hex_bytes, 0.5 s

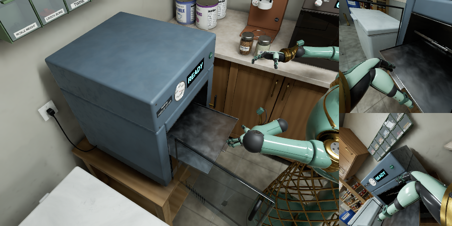R 382 636 862, -57 3 -82, -83 -1 56, 81, tips 13 -10 103, 18 89 104, 3 90 105. L 241 847 636, -34 63 69, 72 -30 62, 81, tips 13 10 103, 18 -89 104, 3 -89 105. Camera 1760, -5 73 68, 100 7 0

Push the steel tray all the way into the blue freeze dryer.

80080080080080080000080080080080080080080080080050288E8CE75A77F78F000800800800800800800800800800
